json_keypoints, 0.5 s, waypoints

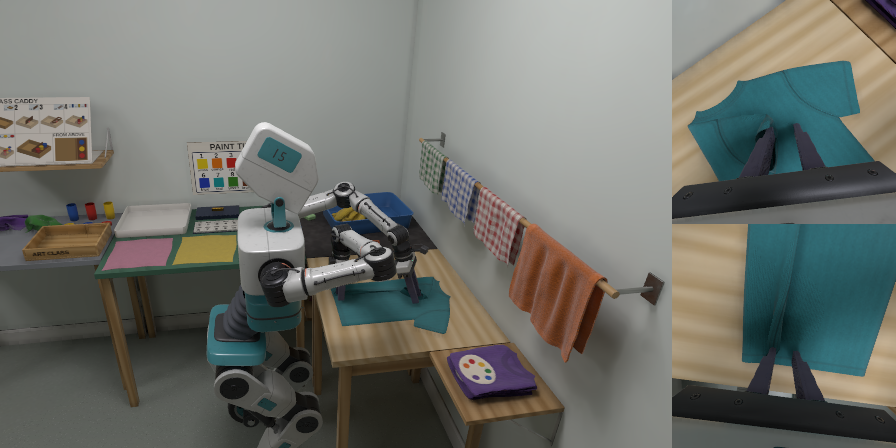R 293 19 22, 0 0 -100, 0 -100 0, 30. L 571 -46 26, 30 -17 -94, -49 -87 0, 36. Base. Camera -9 -1401 1024, 17 88 -44, 98 -18 2
{"right": {"points": [293.1, 18.9, 142.2, 293.0, 44.3, 22.3, 292.9, -5.5, 22.2]}, "left": {"points": [534.9, -25.6, 139.0, 557.8, -70.0, 26.3, 585.0, -21.0, 26.5]}, "base": [0.0, 0.0, 0.000]}

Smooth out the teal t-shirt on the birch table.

{"right": {"points": [292.4, -17.3, 177.2, 292.4, 7.9, 57.3, 292.3, -41.9, 57.2]}, "left": {"points": [520.4, -52.1, 174.3, 543.3, -96.5, 61.6, 570.6, -47.5, 61.8]}, "base": [-0.1, 0.0, 0.000]}
